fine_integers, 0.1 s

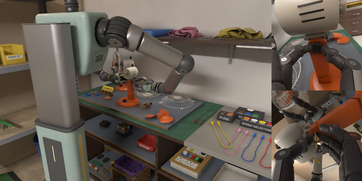R 537 -91 951, 23 97 0, -49 12 -86, 13, tips 0 -16 145, 23 14 146, 0 15 147, -23 14 147. L 551 -9 957, -19 -98 2, -95 18 -26, 14, tips 0 17 144, 23 -87 142, 0 -15 146, -23 -87 142. Base. Camera -755 -717 1369, 85 42 -31, 43 -90 -2
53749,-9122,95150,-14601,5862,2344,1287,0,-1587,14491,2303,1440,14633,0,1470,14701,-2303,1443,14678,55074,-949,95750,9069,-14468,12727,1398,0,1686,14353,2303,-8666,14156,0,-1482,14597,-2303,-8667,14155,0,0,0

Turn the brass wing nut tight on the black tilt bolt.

53988,-8056,95157,-14554,5909,2400,1246,0,-1557,14514,2303,1451,14629,0,1510,14699,-2303,1473,14709,55124,-945,95754,9120,-14420,12796,2,0,-1896,12164,2303,-8864,13994,0,3798,9613,-2303,-8865,13994,5,-9,-2
